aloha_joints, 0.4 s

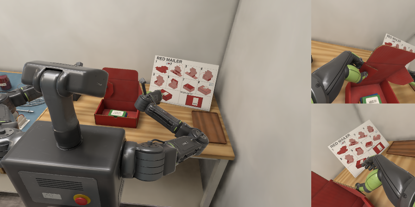R joints 59 40 -59 114 4 -87 143, 612 -180 980, 81 38 -44, 42 -91 0, 59, tips 15 10 124, 21 84 125, 4 84 125, -13 85 122, -27 87 109. L joints 80 44 -76 87 86 -30 66, 630 79 995, 7 -86 -51, -100 -8 0, 1, tips 15 -36 124, 24 -51 124, 5 -53 124, -12 -55 120, -27 -51 109. Torso joints 336. Base. Camera -355 -233 1587, 82 1 -57, 7 -100 7
[1.391, 0.766, -1.334, 1.524, 1.496, -0.522, 1.159, 0.01, 0.015, -0.036, 0.124, 0.024, -0.051, 0.124, 0.005, -0.053, 0.124, -0.012, -0.055, 0.120, -0.027, -0.051, 0.109, 1.031, 0.692, -1.034, 1.984, 0.077, -1.520, 2.501, 0.61, 0.015, 0.010, 0.124, 0.021, 0.084, 0.125, 0.004, 0.084, 0.125, -0.013, 0.085, 0.122, -0.027, 0.087, 0.109, 0.336, 0.000, 0.000, 0.000]

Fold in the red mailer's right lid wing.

[1.391, 0.765, -1.335, 1.523, 1.493, -0.520, 1.160, 0.00, 0.017, -0.056, 0.116, 0.020, -0.039, 0.119, 0.005, -0.046, 0.121, -0.012, -0.053, 0.120, -0.027, -0.051, 0.109, 1.086, 0.791, -1.025, 1.964, 0.326, -1.238, 2.308, 0.71, 0.015, 0.002, 0.124, 0.021, 0.090, 0.125, 0.004, 0.089, 0.125, -0.013, 0.090, 0.122, -0.027, 0.090, 0.109, 0.337, 0.000, 0.000, 0.000]
